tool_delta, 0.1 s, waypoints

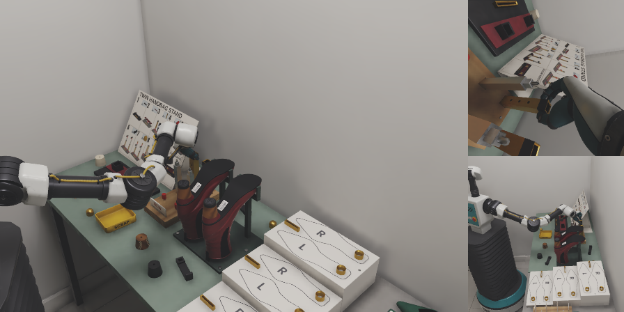R -159 908 1490, 42 82 40, -69 0 73, 27, tips 15 25 125, 24 67 126, 6 67 125, -10 40 66, -21 39 60. Base. Camera 1076, 0 52 85, 100 0 0

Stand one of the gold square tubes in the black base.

R500500499501500501480t501517495i499490497m500491498r500500497l500500498 B500500500
